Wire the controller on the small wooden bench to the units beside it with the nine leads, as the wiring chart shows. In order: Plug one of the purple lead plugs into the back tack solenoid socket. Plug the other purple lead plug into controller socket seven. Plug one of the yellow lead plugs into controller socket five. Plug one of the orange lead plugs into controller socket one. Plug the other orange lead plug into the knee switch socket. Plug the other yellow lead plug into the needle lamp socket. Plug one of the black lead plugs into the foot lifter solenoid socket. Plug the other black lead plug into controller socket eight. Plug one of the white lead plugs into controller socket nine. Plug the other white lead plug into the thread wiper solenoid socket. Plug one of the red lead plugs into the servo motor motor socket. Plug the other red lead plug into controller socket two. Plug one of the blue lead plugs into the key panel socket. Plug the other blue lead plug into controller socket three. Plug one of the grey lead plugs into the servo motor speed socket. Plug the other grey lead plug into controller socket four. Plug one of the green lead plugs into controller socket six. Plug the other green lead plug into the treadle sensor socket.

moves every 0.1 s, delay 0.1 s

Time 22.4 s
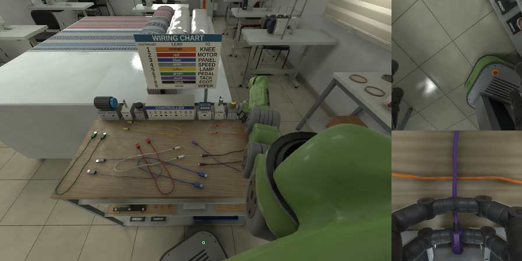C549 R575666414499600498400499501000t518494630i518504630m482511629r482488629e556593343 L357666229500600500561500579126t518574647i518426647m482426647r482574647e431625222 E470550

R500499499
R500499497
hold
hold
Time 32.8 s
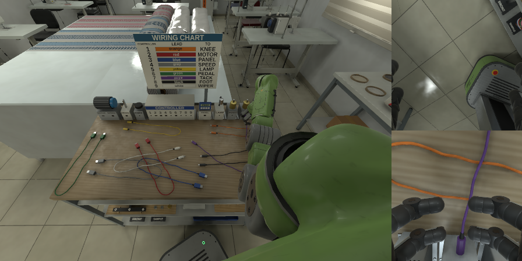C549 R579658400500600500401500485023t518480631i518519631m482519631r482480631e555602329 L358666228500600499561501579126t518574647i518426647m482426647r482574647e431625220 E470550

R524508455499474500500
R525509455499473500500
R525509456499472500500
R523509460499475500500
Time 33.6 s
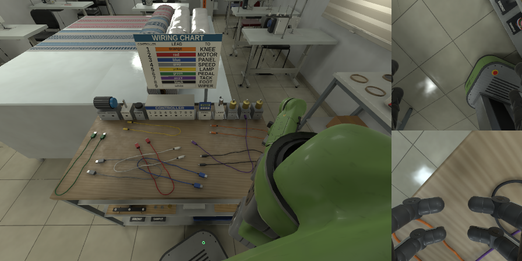C549 R597664369500600500433500426023t518480631i518519631m482519631r482480631e557610304 L357667228500600499561500579126t518574647i518426647m482426647r482574647e431625221 E470550

R501500497500499500500
hold
hold
hold
B503504500
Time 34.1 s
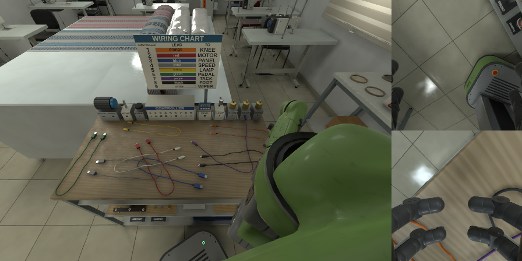C549 R598665368500600500435500424023t518480631i518519631m482519631r482480631e557609302 L357667228500600499561501579126t518574647i518426647m482426647r482574647e431626221 E470550

B508512500
B513521500
B518529500
B523536500
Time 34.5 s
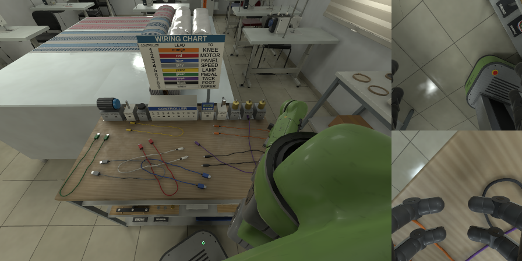C549 R596665367499600500435500424023t518480631i518519631m482519631r482480631e556609302 L356667228499600499561501579126t518574647i518426647m482426647r482574647e430626220 E470550

B528543500
B531548500
B533552500
B535554500
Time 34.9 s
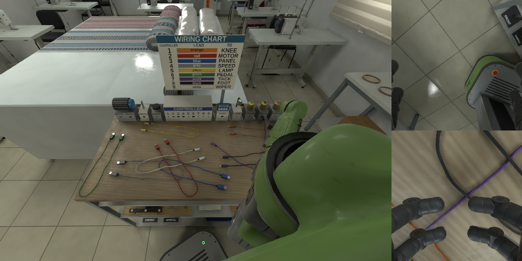C549 R597665368500600500435500424023t518480631i518519631m482519631r482480631e560609302 L357667228500600499561501579126t518574647i518426647m482426647r482574647e434626221 E470550

B536556501
B536557501
B535556500
B534553500
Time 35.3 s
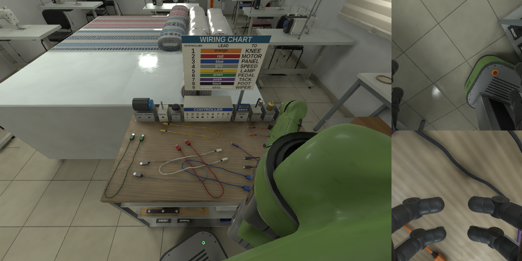C549 R598665368500600500434500424023t518480631i518519631m482519631r482480631e561609302 L357667228500600499561501579126t518574647i518426647m482426647r482574647e435626220 E470550

B532549500
B529544500
B525538500
B520531500
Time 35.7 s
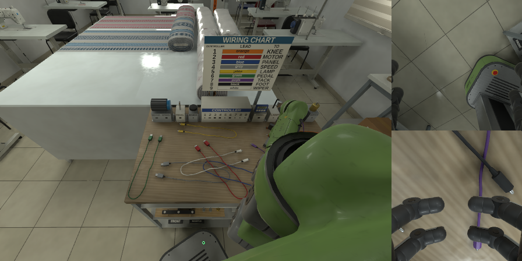C549 R598665367500600500434500424023t518480631i518519631m482519631r482480631e561609302 L358668228500600499561500579126t518574647i518426647m482426647r482574647e435626220 E470550

B515524500
B510516500
hold
hold
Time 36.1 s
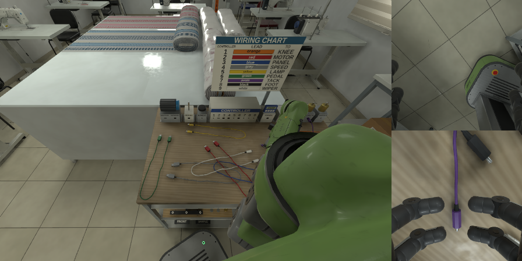C549 R599665367500600500434500424023t518480631i518519631m482519631r482480631e559609302 L358668228500600500561500579126t518574647i518426647m482426647r482574647e433626221 E470550

hold
hold
hold
hold
